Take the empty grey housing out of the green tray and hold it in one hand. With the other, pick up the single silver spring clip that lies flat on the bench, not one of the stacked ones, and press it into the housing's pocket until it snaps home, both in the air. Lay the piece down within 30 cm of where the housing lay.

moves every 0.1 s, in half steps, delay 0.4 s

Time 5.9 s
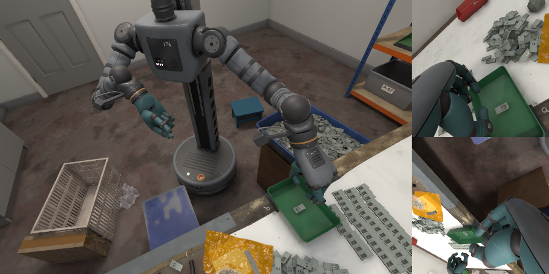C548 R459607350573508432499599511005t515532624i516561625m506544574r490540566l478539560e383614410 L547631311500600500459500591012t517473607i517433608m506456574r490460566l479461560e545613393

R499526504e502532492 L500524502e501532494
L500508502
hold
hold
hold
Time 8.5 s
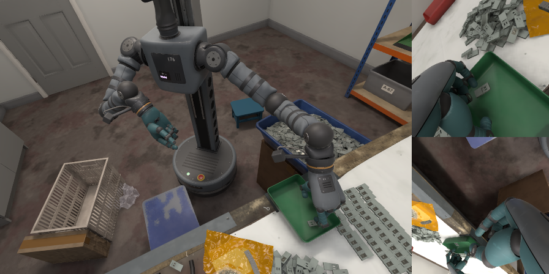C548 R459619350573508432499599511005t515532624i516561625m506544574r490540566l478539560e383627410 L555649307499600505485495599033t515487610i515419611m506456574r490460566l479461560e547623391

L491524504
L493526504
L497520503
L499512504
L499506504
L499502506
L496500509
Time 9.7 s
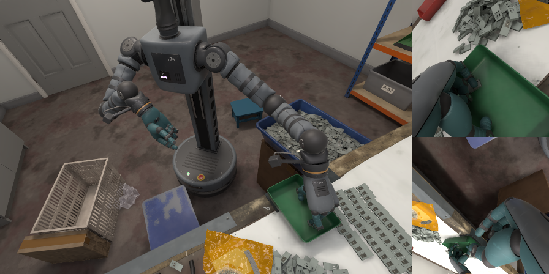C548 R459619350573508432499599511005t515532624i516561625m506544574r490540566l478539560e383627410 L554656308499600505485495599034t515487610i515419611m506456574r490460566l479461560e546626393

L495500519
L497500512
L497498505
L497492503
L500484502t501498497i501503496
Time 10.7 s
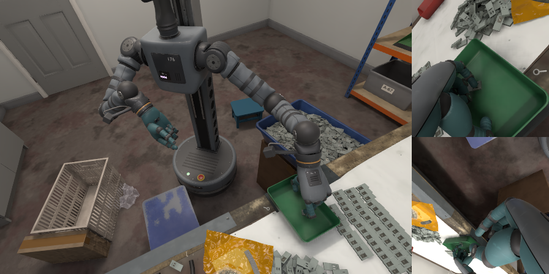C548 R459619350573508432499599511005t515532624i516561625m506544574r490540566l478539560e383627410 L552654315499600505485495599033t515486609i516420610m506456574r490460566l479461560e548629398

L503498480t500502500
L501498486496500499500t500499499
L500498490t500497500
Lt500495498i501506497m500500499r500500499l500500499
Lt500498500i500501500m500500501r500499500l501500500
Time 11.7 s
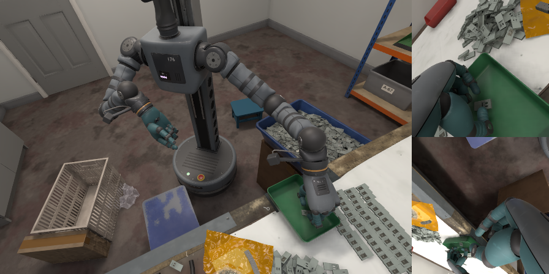C548 R459619350573508432499599511005t515532624i516561625m506544574r490540566l478539560e383627410 L553652306500600500485500599011t517473606i518436607m506456574r490460566l479461559e546626393

L499502504498524500500
L499504504498528500500
L501502502500528500500
L500502502500526500500
L499502504500520500500
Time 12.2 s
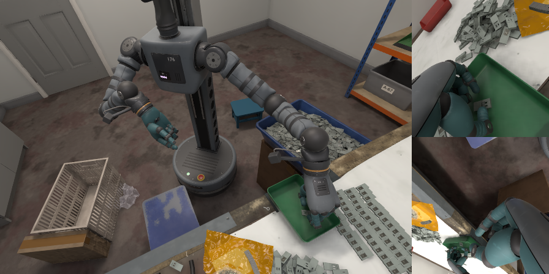C548 R459619350573508432499599511005t515532624i516561625m506544574r490540566l478539560e383627410 L553653306500600500493500600013t517473607i518433607m506457575r490460566l479461560e546625393

L499502504500512500500
L497508503500506500500
L497516503
L499518504
L500510502
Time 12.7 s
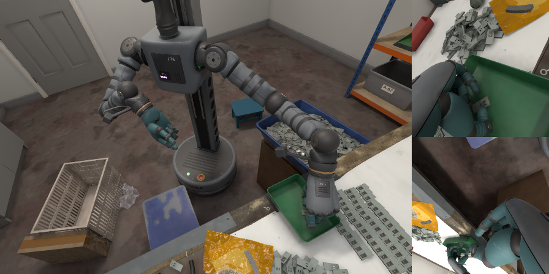C548 R459619350573508432499599511005t515532624i516561625m506544574r490540566l478539560e383627410 L553654306500600500516500599013t517473607i518433607m506456575r490460566l479461560e547624392

L500502502
hold
Lt501497500i500502501
Lt500495500i500504501
Li500505500
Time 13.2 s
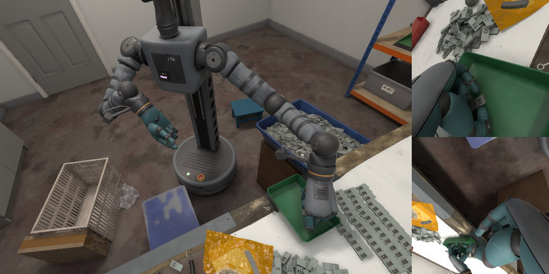C548 R459619350573508432499599511005t515532624i516561625m506544574r490540566l478539560e383627410 L553658306500600500517500598013t517473607i518433607m506456575r490460566l479461560e546625392

Lt500497500i500505500
Li500505500
Lt500499500i500505500
Lt500498500i500505500
Lt500501499i500501499
Lt501498498i501502498m500500497r500499498l500500498
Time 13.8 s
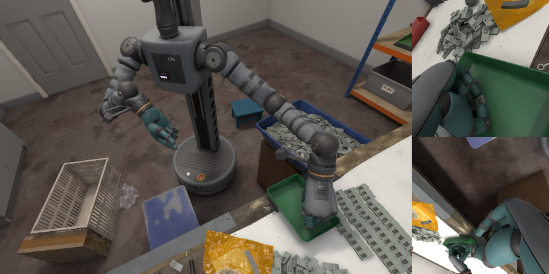C548 R459619350573508432499599511005t515532624i516561625m506544574r490540566l478539560e383627410 L553658306500600500517500598005t517468606i518439608m506457575r490460566l479461560e546625392

Lr500500497
Lt501496499i501503499m500500497r500500497l500500497
Lt500497499i500504499m500500497r500500497
Lm500500497r500500497l501500498
L500492502m500500497r500500497l501499498
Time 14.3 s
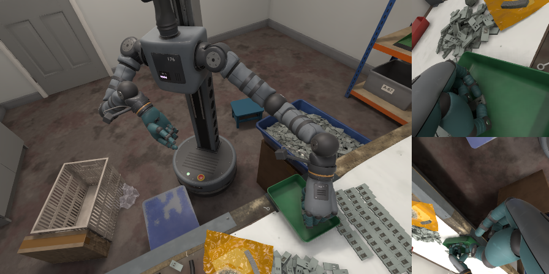C548 R459619350573508432499599511005t515532624i516561625m506544574r490540566l478539560e383628410 L553658306500600500517500598004t518468606i519441607m506456573r490460565l479461559e546625392

L500484502m500500497r500500497l501499498
L500480502
L497478503m500500497r500499498l500500498
L497474503
L499472504
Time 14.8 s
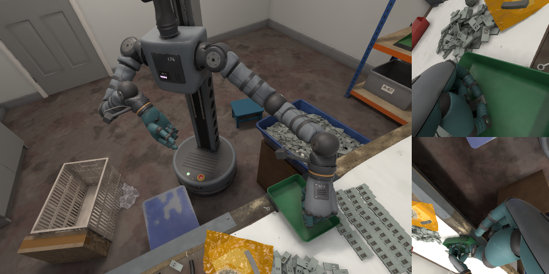C548 R459619350573508432499599511005t515532624i516561625m506544574r490540566l478539560e383627410 L553657306500600501517499598003t518467606i518441608m506456568r490460560l479460555e546624392

L499472504m500499499r499499499l500499499
L500472502
L500482502
hold
hold
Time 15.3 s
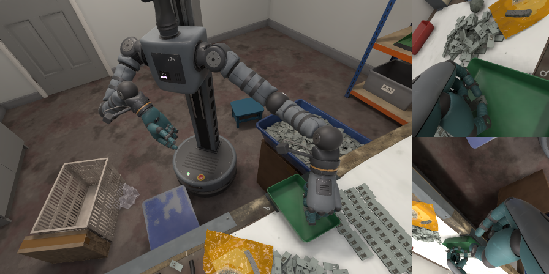C548 R459619350573508432499599511005t515532624i516561625m506544574r490540566l478539560e383627410 L553651306500600500517500598003t518467606i518441608m506456565r490459558l479460553e547622391

R508506502504506501500 L485476505
R516516500510512502500e514490485 L467456509498500500500
R522522501514518503500e516482477 L444446511494496499500
R524526502515522506500e526486476 L424448515490494498500
R522526503513522507500 L412454516488494497500
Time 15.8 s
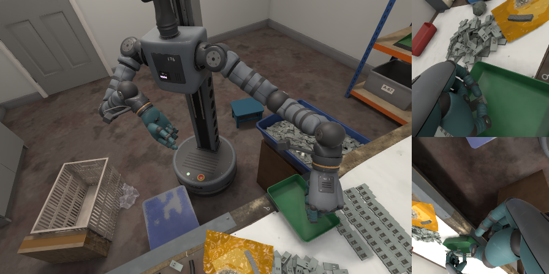C548 R459619350573508432499599512005t515532624i516561625m506544574r490540566l478539560e383627410 L553647306500600501517499599004t518467606i518441608m506455564r490458557l478459552e548621391

R518526502511524507500 L406462516488492499500
R512526501509526506500e529488482 L401472517489492502500
R508524500506526508500e524476479 L401478517491494502500
R504522499502526509500e517474479 L402480515493494502500
R502518499498528508500e517474481 L402484515493494504500
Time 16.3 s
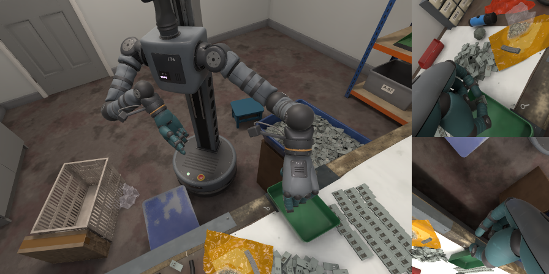C548 R465627349558520421498597524005t515532624i516561625m506544574r490540566l478539560e389625405 L534634308502600493513507599004t518467606i518441608m506455564r490458557l478459552e547622391

R497516495496528507500e516474483 L402488515497494505500
R497514495495526505500e516474485 L402490515499492506500
R493512494493526504500e512474486 L400492515501492506500
R491508496491526504500e518474486 L400494515505494505500
R489506493489524503500e515474487 L400496515507494504500
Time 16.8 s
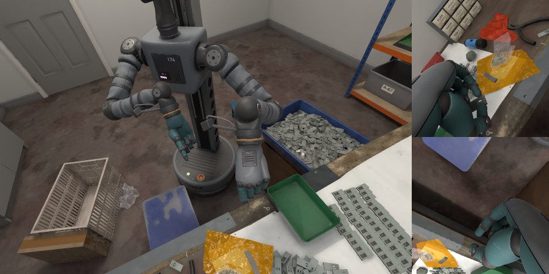C548 R466633348534526410497596527005t515532624i516561625m506544574r490540566l478539560e395620400 L507629312501599485506515599004t518467606i518441608m506455564r490458557l478459552e541626386

R488502491487524503500e513474489 L400496515507494504500
R486498490485524503500e515474489 L400500513510494502500
R486496490483522502500e513476491 L402502513513492499500
R485496492481518502500e512486495 L408504513513494497500
R487494493484516500500 L419506511511496497500
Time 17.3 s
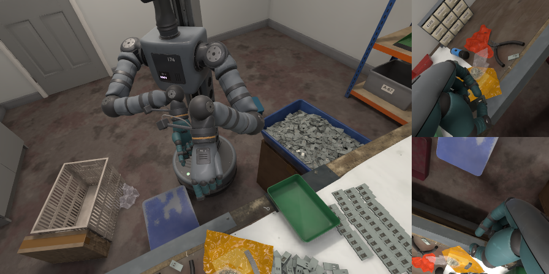C548 R463636345510518402499598518005t515532624i516561625m506544574r490540566l478539560e399612397 L479628315498599488499512599004t518467606i518441608m506455564r490458557l478459552e523627374

R491494494488512499500 L440508508507496498500
R493496496492506500500 L461506507
R496496501496502501500 L480502506
hold
hold
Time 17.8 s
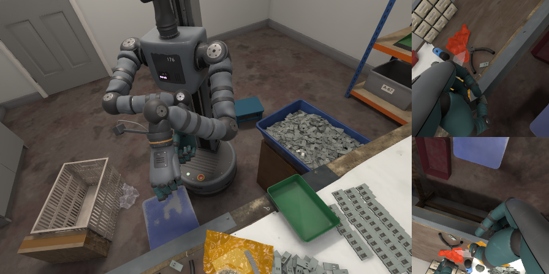C548 R459634342492503400500600503005t515532624i516561625m506544574r490540566l478539560e402608395 L455629317500600499493501600004t518467606i518441608m506455564r490458557l478459552e501623367

hold
hold
R497494487499500494500
R494486472497500489500
R491478459495500485500e488486499 L500500502
R493476451497500485500e486470497
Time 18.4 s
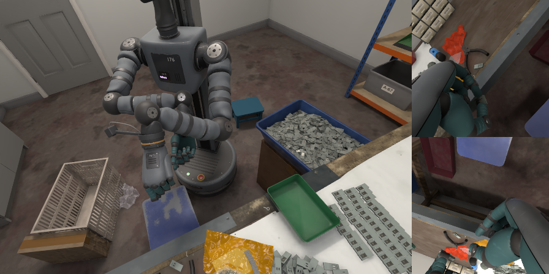C548 R458633341490500401500600500005t515532624i516561625m506544574r490540566l478539560e403608395 L451630318500600500492500600004t518467606i518441608m506455564r490458557l478459552e496623367

R494480449498500489500e493472496
R492486455
R494492464
R496496472
R497498485
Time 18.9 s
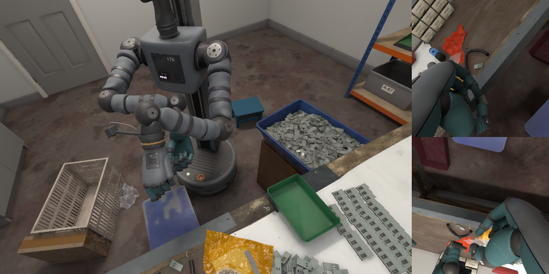C548 R457629331490499401511599498005t515532624i516561625m506544574r490540566l478539560e401604394 L451630318500600500492500600004t518467606i518441608m506455564r490458557l478459552e496623367

R499498494
hold
hold
hold
Le507492496
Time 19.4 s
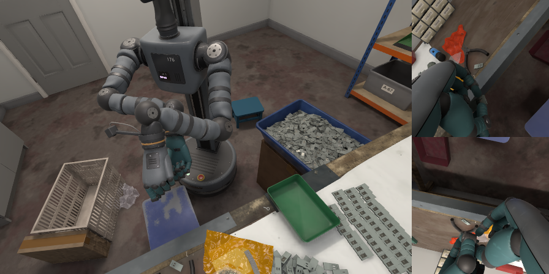C548 R456628322490499401512599498005t515532624i516561625m506544574r490540566l478539560e402602394 L451630318500600500492500600004t518467606i518441608m506455564r490458557l478459552e496623367

Le524476487
L500498502e535464484
Le537458484
Lt499498499i501504498r500499500e534456486
Le532454487
Le527454490
